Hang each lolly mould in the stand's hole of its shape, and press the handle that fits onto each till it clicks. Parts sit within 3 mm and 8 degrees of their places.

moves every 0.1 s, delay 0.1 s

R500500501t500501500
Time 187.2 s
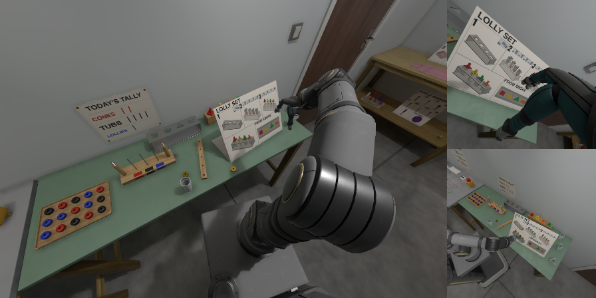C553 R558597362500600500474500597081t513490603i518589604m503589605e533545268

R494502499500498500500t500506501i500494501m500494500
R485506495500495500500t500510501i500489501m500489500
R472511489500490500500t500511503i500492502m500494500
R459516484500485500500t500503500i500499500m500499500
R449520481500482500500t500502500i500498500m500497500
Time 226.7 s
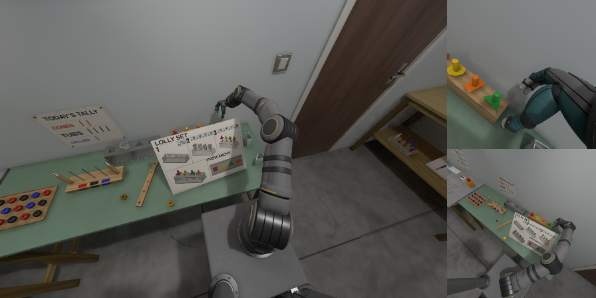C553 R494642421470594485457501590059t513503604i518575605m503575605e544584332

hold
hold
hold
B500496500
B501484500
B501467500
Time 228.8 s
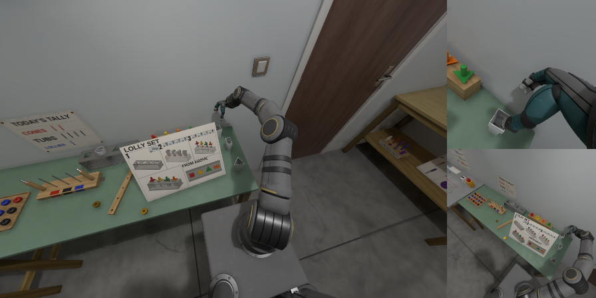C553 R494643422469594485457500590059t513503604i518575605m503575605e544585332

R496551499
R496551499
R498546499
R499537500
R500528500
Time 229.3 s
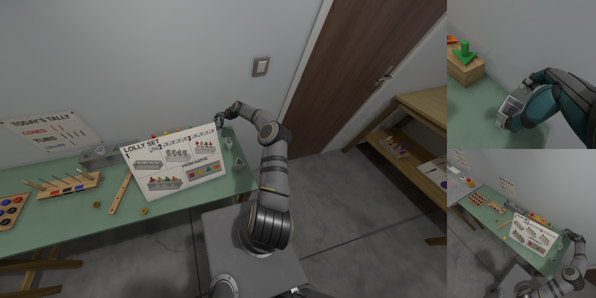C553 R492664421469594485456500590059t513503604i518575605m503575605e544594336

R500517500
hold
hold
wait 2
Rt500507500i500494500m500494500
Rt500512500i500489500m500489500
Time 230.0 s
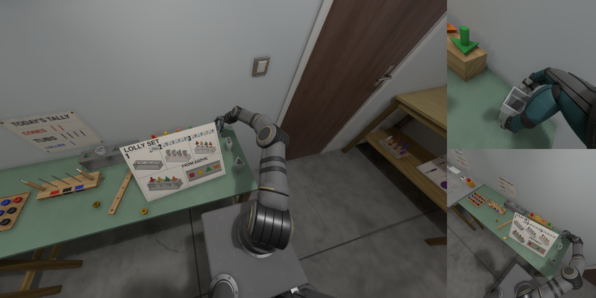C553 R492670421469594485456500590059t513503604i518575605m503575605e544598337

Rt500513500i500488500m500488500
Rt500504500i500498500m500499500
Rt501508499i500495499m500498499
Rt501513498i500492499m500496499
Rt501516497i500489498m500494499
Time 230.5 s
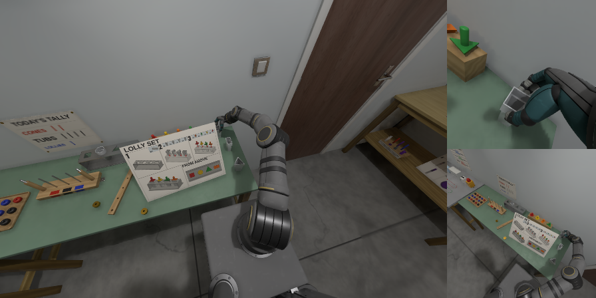C553 R492670421469594485456500590038t513515604i518565605m503566605e544598337

Rt501515497i500489498m500494499
R500492500t501516497m500494499
R500478500
R500466500
R500460500
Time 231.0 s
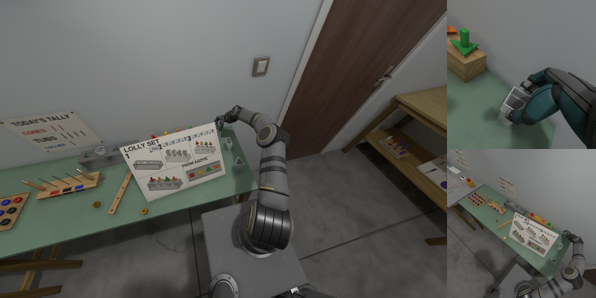C553 R492668421469594485456500590034t513517604i518563605m503564605e544597336

R500467499
R500479500
hold
hold
hold
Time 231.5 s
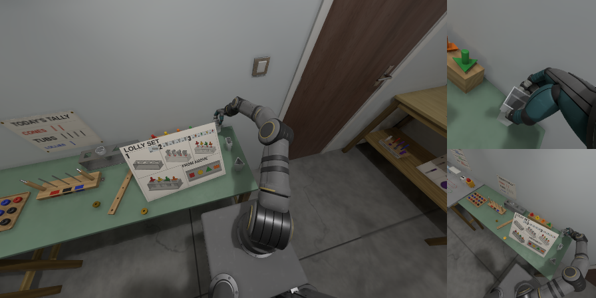C553 R492656421469594485456500590034t513517604i518563605m503564605e544590335

hold
R498484499
R493469497500501500500
R480458491500503500500
R465459484
R450470479499503500500
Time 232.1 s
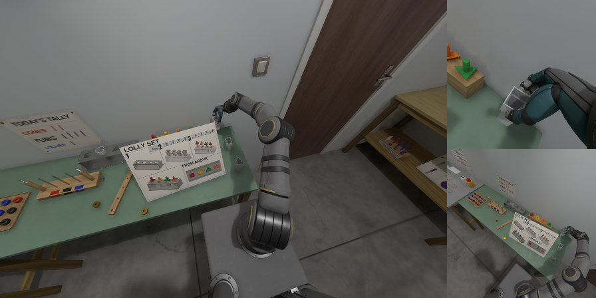C553 R490649420469594486457500590034t513517604i518563605m503564605e542585333

R441482476499503500500
R437493474500503499500
R435497473500503499500
R435499472500503500500
R435499472500503500500
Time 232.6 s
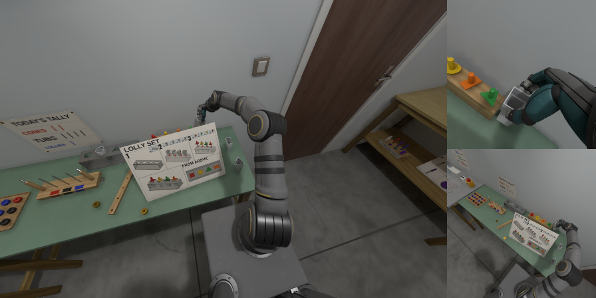C553 R467641411469594486461501592034t513517604i518563605m503564605e530575328

R435500472500503500500
R435499472500503500500
R435499473500503500500
R435499472
R436499473501503500500
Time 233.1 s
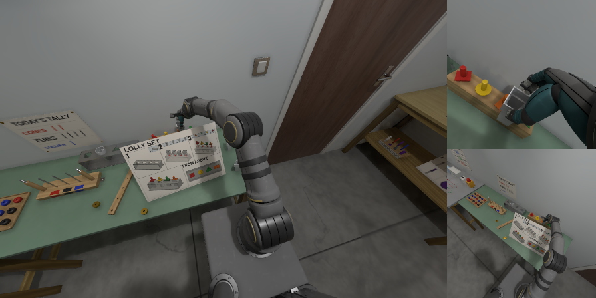C553 R440641399469594487465501594034t513517604i518563605m503564605e513573323

R439499474
R451499479501502500500
R465499485500502500500
R481499492
R491499496
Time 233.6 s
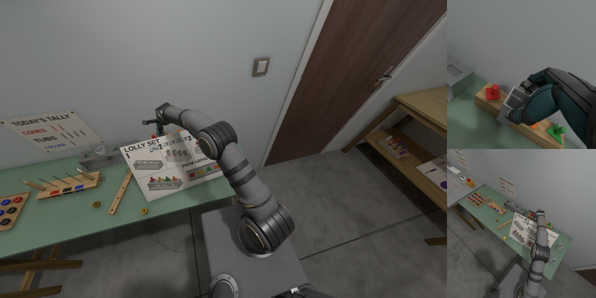C553 R417641390469594489468501595034t513517604i518563605m503564605e497578318

hold
hold
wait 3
R502499501
R503498501
hold
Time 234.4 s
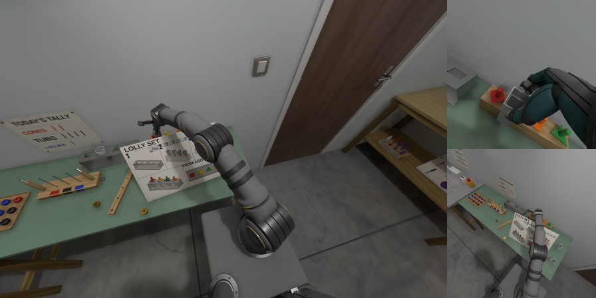C553 R414641389469594489469501595034t513517604i518563605m503564605e495579317

hold
hold
hold
B500502500
B501509500
B502519500
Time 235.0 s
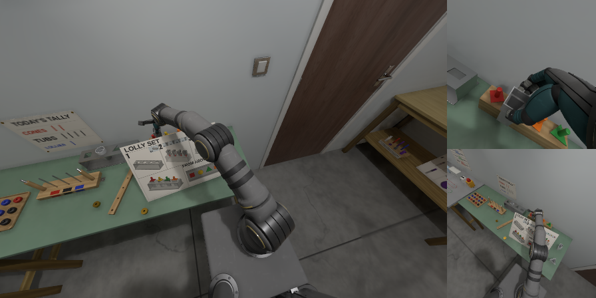C553 R414641389469594489469501595034t513517604i518563605m503564605e495579317

B502530500
B503539500
B504548500
B505555499
B505562499
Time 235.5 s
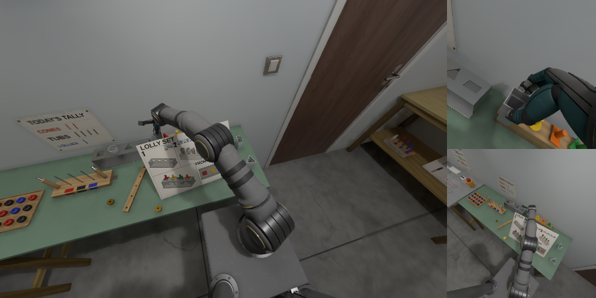C553 R414641389468594489469501595034t513517604i518563605m503564605e498579318

B505567500
B505570500
B506572499
B506572499
B506571500
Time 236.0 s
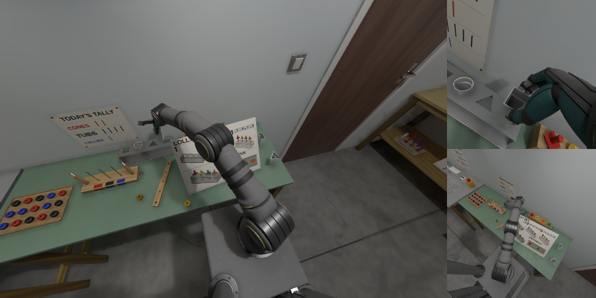C553 R414641389469594489469501595034t513517604i518563605m503564605e495579317

B506568500
B505563500
B505557499
R502499500 B504550499
B503541500
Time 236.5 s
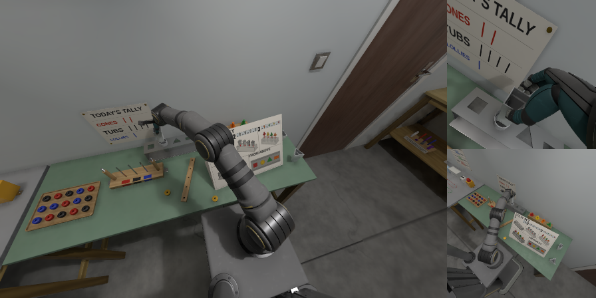C553 R415641389469594489469501595034t513517604i518563605m503564605e498579318

B502532500
B502522500
B501512500
hold
Ri499490498m501494498
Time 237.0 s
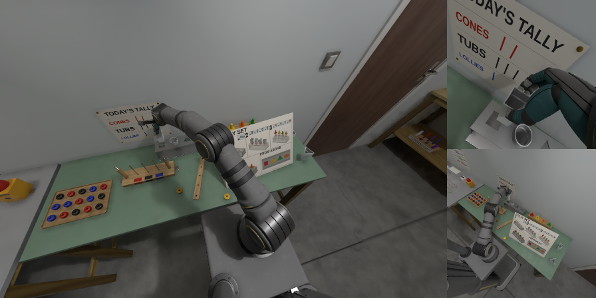C553 R415641389469594489469501595034t513517604i518563605m503564605e496579317

hold
hold
hold
hold
R500501500
R496511498
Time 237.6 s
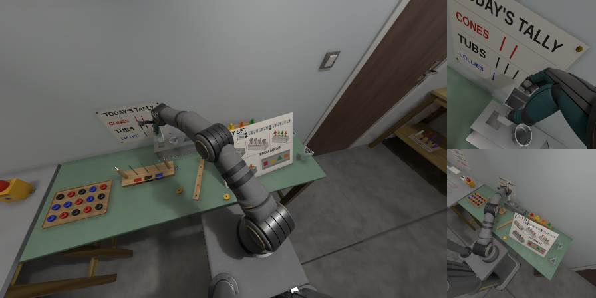C553 R414641389469594489469501595034t513516604i517563605m504563605e495579317

R492523496500499500500
R491534495
R493540496501499501500
R496542497
R499540499
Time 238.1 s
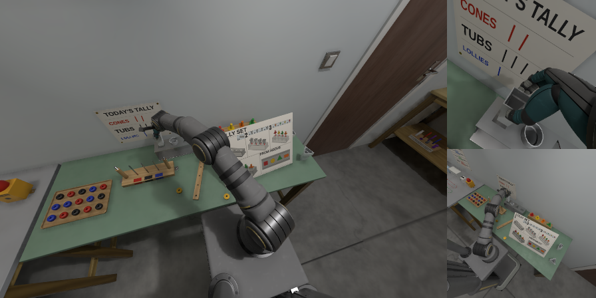C553 R411650387469594489468501595034t513516604i517563605m504563605e492584318

R501533500500500500500
R501525500
R501519500
R501514500
R501509500
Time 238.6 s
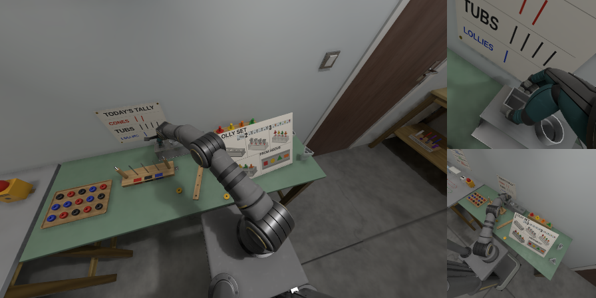C553 R411664387468594489468500595034t513516604i517563605m504563605e490590319

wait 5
R500500500
hold
hold
hold
Rt501512497i500493499m500496499
Rt500504500i500498500m500499500
Rt500499500i500501500m500501500
R501499500t500499500i500501500m500501500
Rt500498500i500502500m500502500
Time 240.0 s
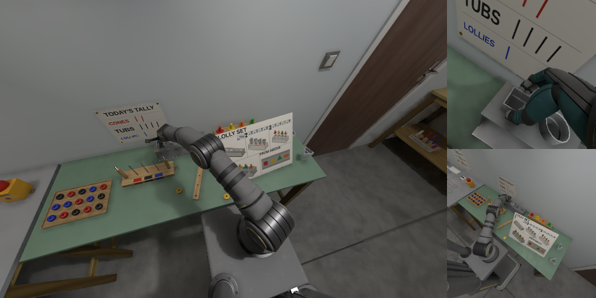C553 R411666387468594489468500595037t513515605i517564605m504565605e489591319

Rt500498500i500502500m500502500
Rt500494500i500506500m500505500
Rt500489500i500511500m500511500
Rt500486500i500513500m500513500
Ri500509500
hold
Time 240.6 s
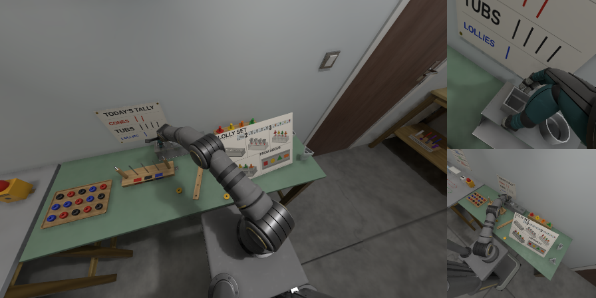C553 R411666387468594489468500595063t513502605i518578605m504577605e490591319

hold
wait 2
R501496500
R501484500
R502468500
R505451500500501499500
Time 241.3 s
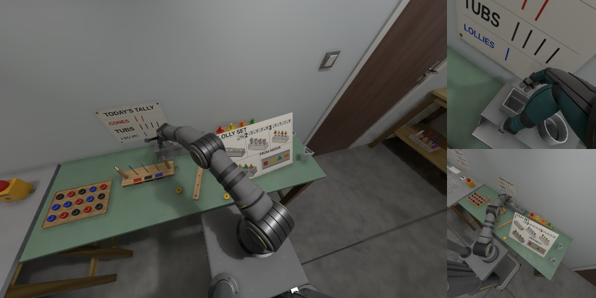C553 R411665387468594489468500595069t513498604i518580605m504580605e490591319

R511441500500501498500
R521438501500501497500
R532442502501501497500
R545451504501502497500
R555461505
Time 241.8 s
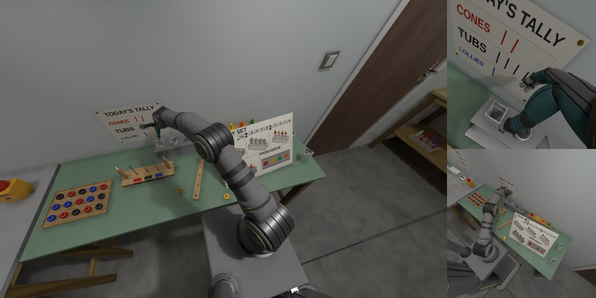C553 R418641387471595491469500595069t513498604i518580605m504580605e495577316

R562469506500502497500
R565474506
R566477506500502497500
R566478506500502497500
R566478506500502497500
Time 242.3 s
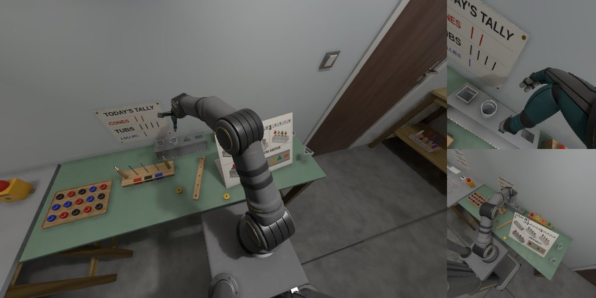C553 R443629390474596492472500596069t513498604i518580605m504580605e510562311

R566478506500501497500
R566479506500501497500
R566479506500501497500
R566480505500502497500
R567482504500502497500
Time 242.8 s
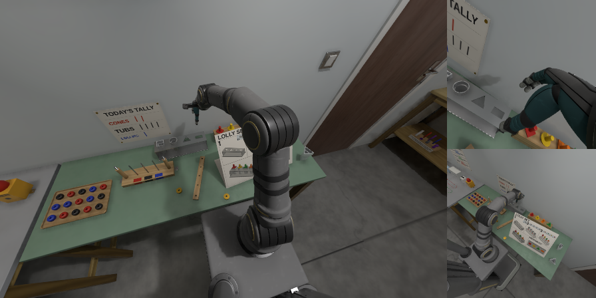C553 R470620392477597493474500597069t513498604i518580605m504580605e524554305

R567484503
R568486503500501497500
R568488502500501497500
R568490501500502497500
R568492500500502497500
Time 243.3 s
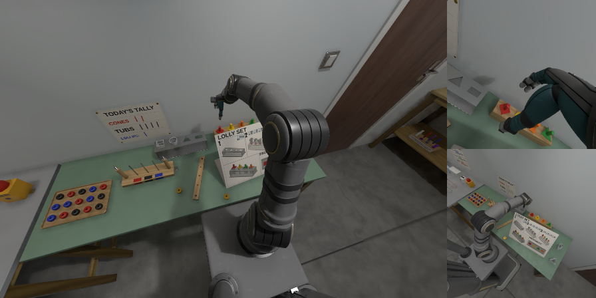C553 R498614393481598494476501597069t513498604i518580605m504580605e532550298

R569494499
R569496498500501497500
R569497498501502497500
R569498498
R569498497500502498500
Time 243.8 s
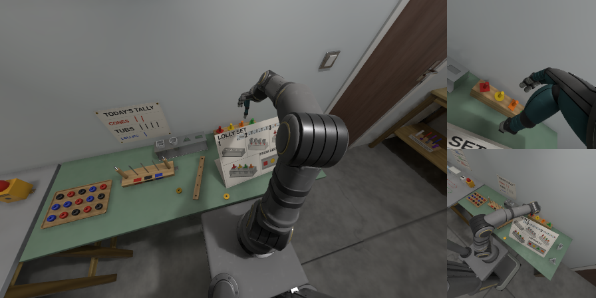C553 R526612393484599496479501598069t513498604i518580605m504580605e537549294

R569498497500502498500
R569499496500502497500
R569500494
R568501492501501497500
R568502491501502497500e522506504
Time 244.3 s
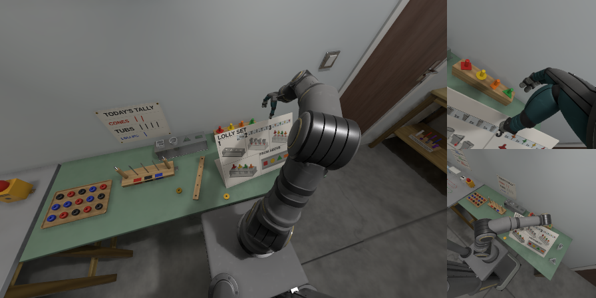C553 R552611392487599497481501598069t513498604i518580605m504580605e543550295

R568502489501502497500
R568502487500502497500
R567503485500502497500
R566504484
R566506483501502497500
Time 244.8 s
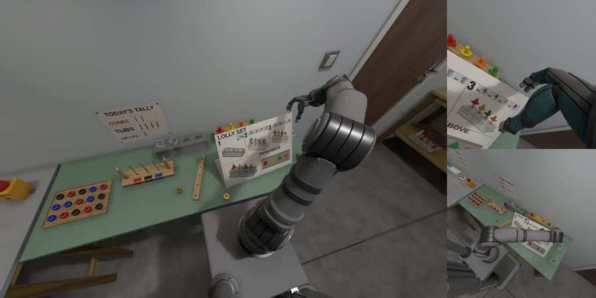C553 R580612387490600498483501599069t513498604i518580605m504580605e552553297

R565509483
R563515483501502497500
R557526485500502497500
R549539487500502496500
R535552490501502496500
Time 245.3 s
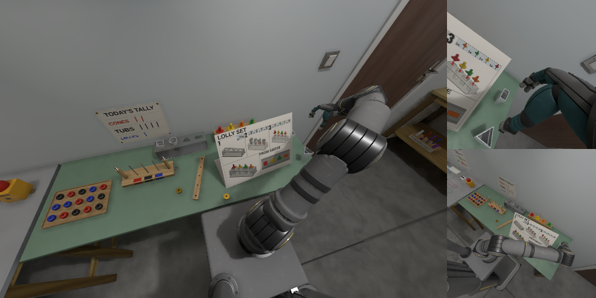C553 R609619379494600499485501599069t513498604i518580605m504580605e563559299

R521560494501502496500
R509565497501502497500
R502565499500502497500
R500556500
R499544501500501498500
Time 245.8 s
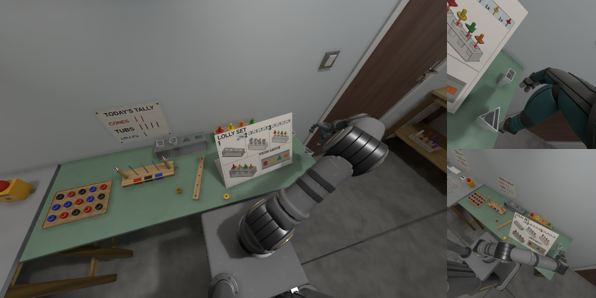C553 R616644377498600499488500599069t513498604i518580605m504580605e571566301

R498526501
R499513501
hold
hold
hold
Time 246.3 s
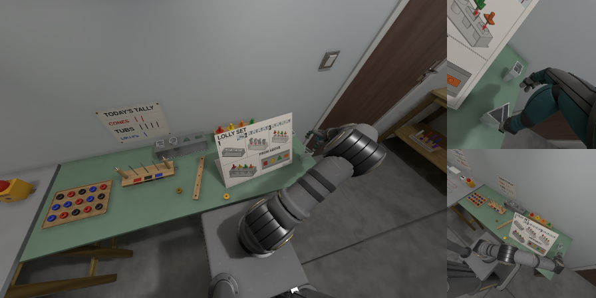C553 R616653377500600500489500599069t513498604i518580605m504580605e574570302

hold
hold
R499499500
R498500500
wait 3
R491499495
R482499489500501500500
R471499482500502500500
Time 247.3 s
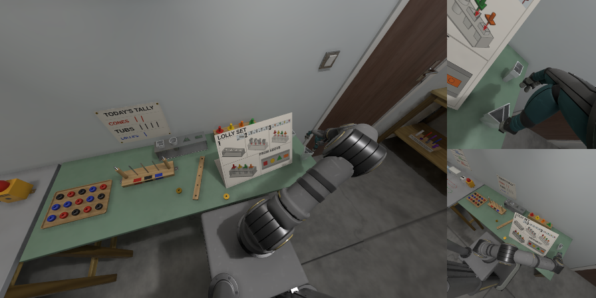C553 R616653377500600500489500599069t513498604i518580605m504580605e574569302

R465499479
R466499480500502500500
R473499484
R483500490
hold
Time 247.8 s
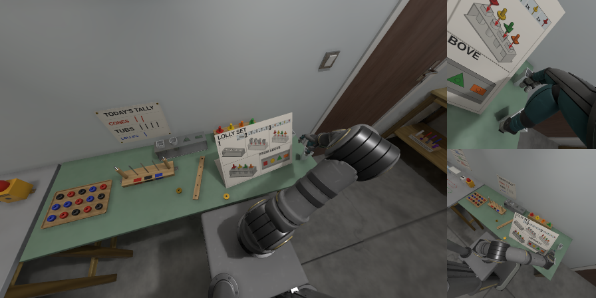C553 R603653370500600500491500600069t513498604i518580605m504580605e567560295

hold
R499500501500500500500
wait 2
R500499500
B500496500
B500483500
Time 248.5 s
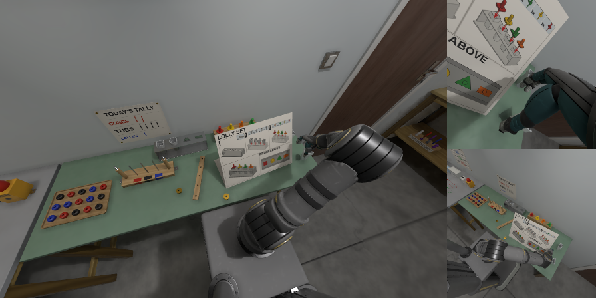C553 R601653368500600500492500600069t513498604i518580605m504580605e566559294

B501467500
B501457501
B501457501
B500468500
B500484500
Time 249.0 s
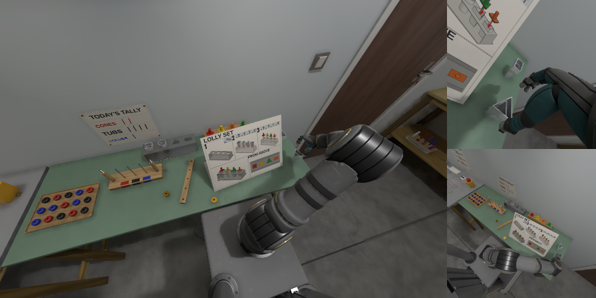C553 R601653368500600500492500600069t513498604i518580605m504580605e564559293

hold
hold
hold
R501501501
hold
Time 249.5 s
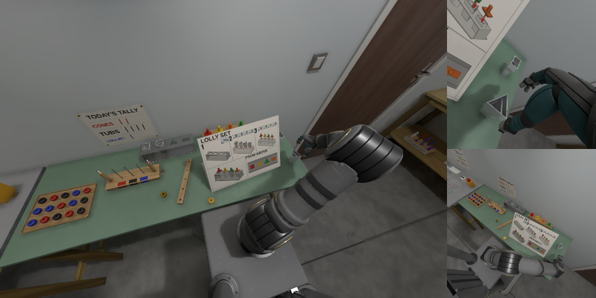C553 R601653368500600500492500600069t513498604i518580605m504580605e566559294

hold
hold
R498513506500499500500
R496526511
R495538513
R496541511500499500500
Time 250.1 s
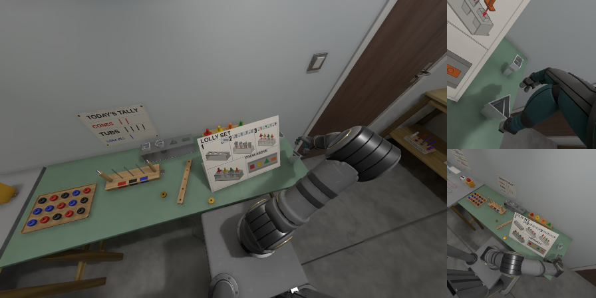C553 R601658370500600500491500600069t513498604i518580605m504580605e568561296

R498537506
R499529503
R499517501
R499508500
hold
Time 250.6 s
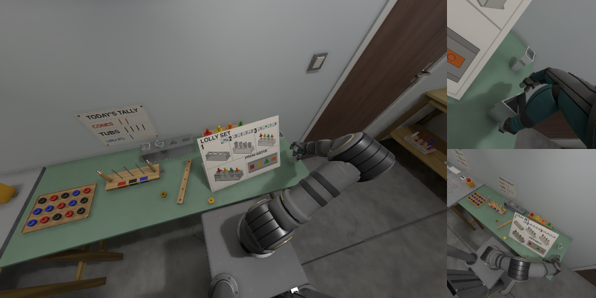C553 R600670372500600500490500599069t513498604i518580605m504580605e575569299

hold
hold
Rt500506500i500494500m500494500
Rt500511500i500488500m500488500
Rt500512500i500488500m500488500
Rt500511500i500493500m500490500
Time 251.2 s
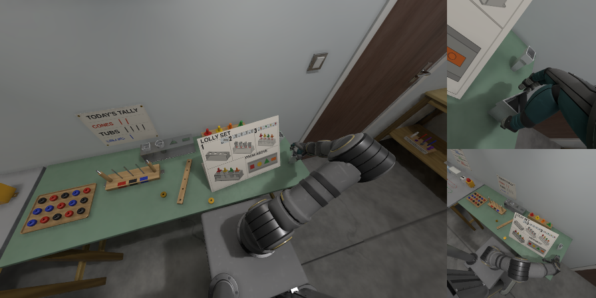C553 R600671372500600500490500599059t513503605i518574605m504575605e576569299

Rt500504500i500495500m500495500
Rt500503500i500496500m500497500
Rt500501500i500499500m500499500
Rt500507499i500496499m500498499
Rt501514498i500492499m500496499
Rt501515498i500491499m500495499
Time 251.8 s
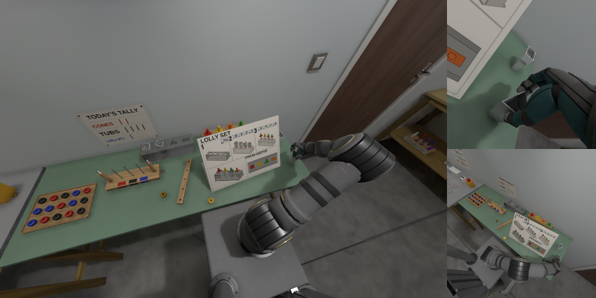C553 R600670372500600500490500599040t513512605i518565605m504565605e576569299

R500492501t501516497i500490499m500492499
R500478501t500513498
R500466501t500509498i499494499m501494499
R499461500t500506499i499497499m501495499
R499468500t500504500i499499500m501496500
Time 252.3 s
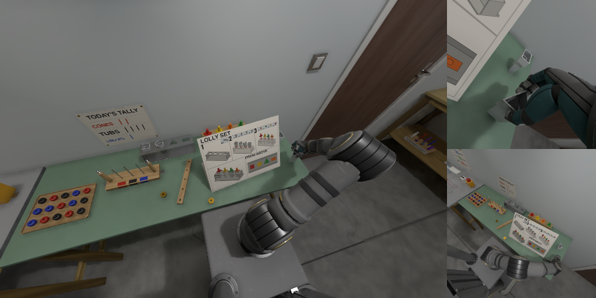C553 R600667372500600500490500599035t513515604i519561605m503565605e573566298

R499480500t500504500i499500500m501497500
Rt500503500i499501500
Rt500502500
hold
Rt500501500m500497499
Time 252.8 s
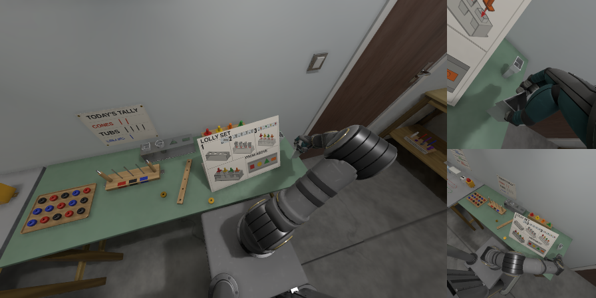C553 R600657372500600500490500600037t513514605i518562605m503565606e568562297

R500497501i500501500m500498499
R499485502
R498470506500499500500
R493458515500498499500t500503499i499500500
R488453527t500504499i499498500m501497499
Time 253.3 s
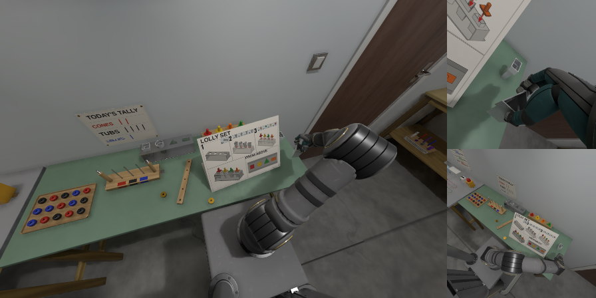C553 R599653373500600500490500599039t513513605i518563605m503565605e567560297

R481461541499498499500t500505500
R476473551500498500500t500505500
R473486558500498500500
R472495561500498500500
R471499562t500504499
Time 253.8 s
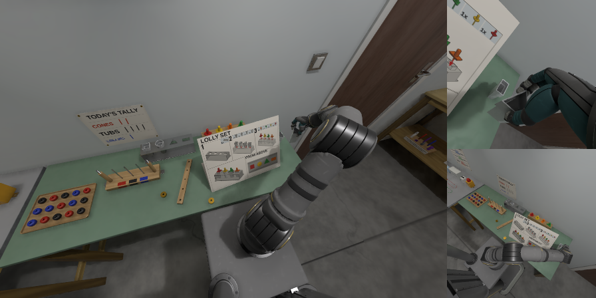C553 R594639386501600500487500599038t513513605i518563605m503564605e560560303

R470500562501499499500i500499500
R469500562501499499500t500503500m500498500
R467500560501498499500t500503500
R462501555t500504500i499498500m501497500
R454501547501498499500
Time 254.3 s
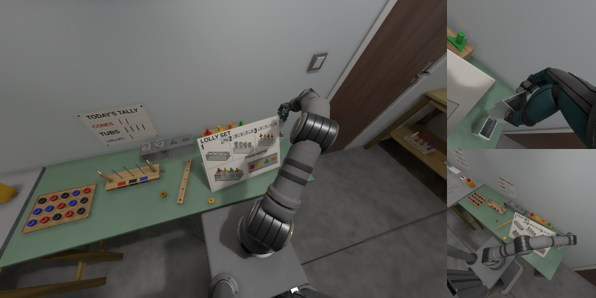C553 R580638414501600499485501599038t513513605i518563605m503565605e557571319

R445501534501498499500t500503500i499499500
R439500520501498499500
R435499505t500502500i500500499m500498500
R434499494501498500500
R433499487501498500500
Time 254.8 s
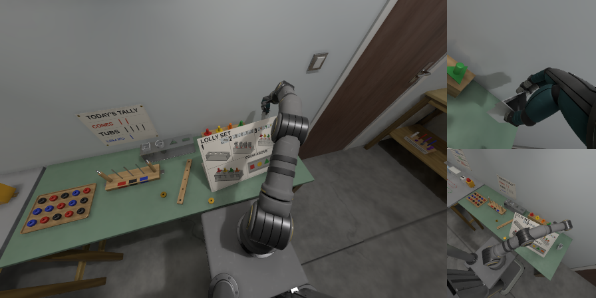C553 R558639427503600500482501598038t513513605i518563605m503564606e547576327

R433500483
R433499483500498499500t500503499
R434500482t500504499i500499500m500497499
R435500483500498499500
R434500483500498500500t500505500i499498501
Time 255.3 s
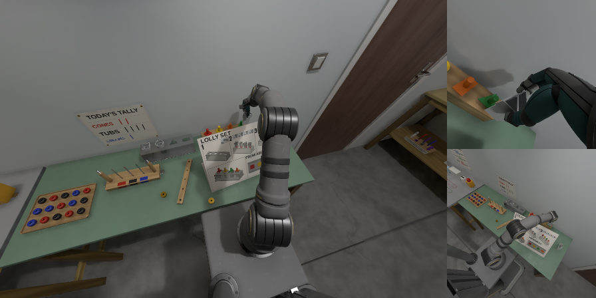C553 R531639421503600501480500598038t513513604i518563605m503564606e534566322

R435499483499498500500i499498500m501497499
R434499483499498500500
R434500483
R434500483500498500500
R434500483t500503499i500499500
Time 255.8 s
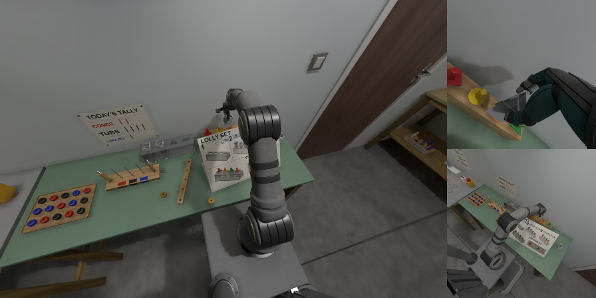C553 R503639414504600501477500597038t513513605i518563605m503564605e521563317

R435500483500498499500m500498499
R435500483t500502500i499500500m500498500
R435499483500498499500t500504500i499499500
R434499483t500505500
R434499483500498500500i500498500
